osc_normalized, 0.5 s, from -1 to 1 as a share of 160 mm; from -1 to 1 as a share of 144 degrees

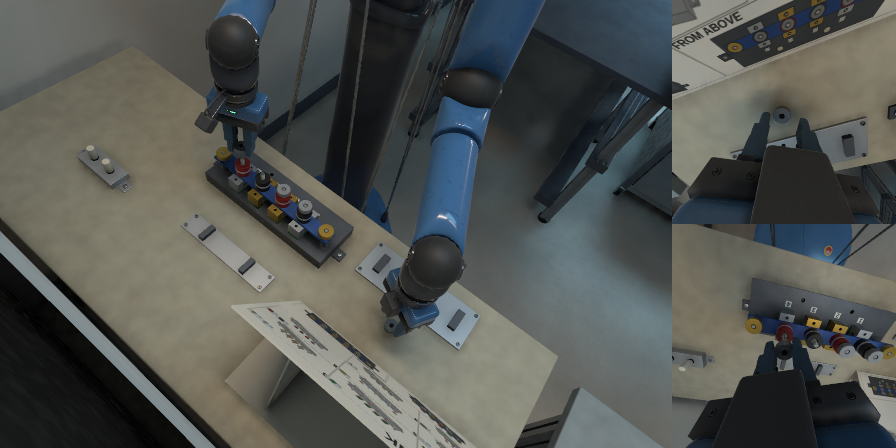R 304 -124 942, 0 0 -100, -16 99 0, 24. L 444 276 839, 0 0 -100, -70 -72 0, 39. Base. Camera 787 203 1588, -53 -12 -84, -41 90 13

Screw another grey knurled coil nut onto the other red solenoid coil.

[0.007, 0.002, -0.128, 0.000, 0.000, 0.000, 0.69, 0.000, 0.000, 0.000, 0.000, 0.000, 0.000, 0.16, 0.000, 0.000, 0.000]
